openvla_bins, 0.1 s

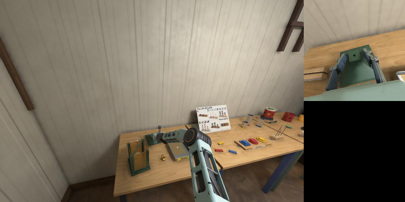R 21 348 1047, -26 21 94, 95 -12 28, 64. Base. Camera 784, 0 -93 -37

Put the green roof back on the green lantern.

128 128 128 128 128 128 118 128 128 128
